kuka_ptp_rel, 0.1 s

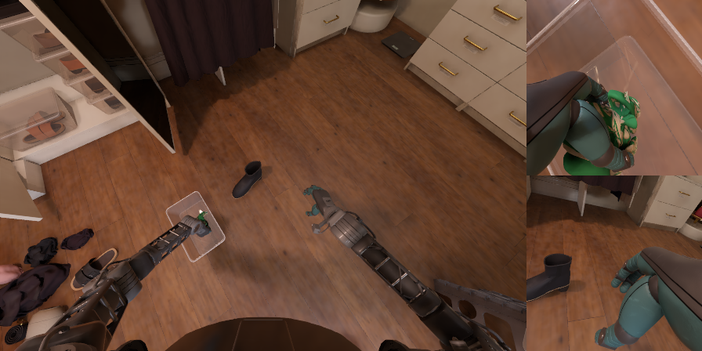R joints -20 45 -23 132 6 -53 56, 370 -178 454, 7 26 -96, 100 -2 7, 64, tips 15 7 124, 21 86 125, 4 87 125, -13 87 122. L joints 10 32 -59 52 43 -37 -120, 322 368 94, 51 35 -79, 64 46 62, 67, tips 16 -9 125, 21 -96 126, 4 -85 126, -12 -90 122. Torso joints 11. Base. Head 0 69. Camera 216 0 1150, 36 0 -93, 0 -100 0

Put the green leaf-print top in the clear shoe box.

R: GRIP(64.5)
L: PTP_REL {A1 0.12, A2 -0.35, A3 -0.02, A4 -0.73, A5 0.23, A6 0.29, A7 -0.40}
L: GRIP(52.4)
